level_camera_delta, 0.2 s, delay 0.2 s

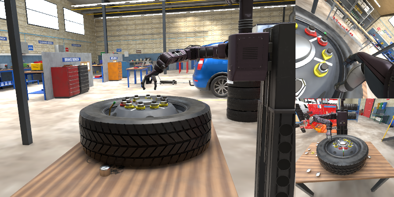R 5 186 1448, -4 100 0, -98 -4 22, 54, tips 13 6 105, 20 73 105, 6 73 105, -8 33 56, -18 33 50. Base. Camera 463, -1 17 99, 100 3 0

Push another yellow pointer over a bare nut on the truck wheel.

R587507565500509499501t500500500i500500500m500500500r500500500l500500500 B500500500
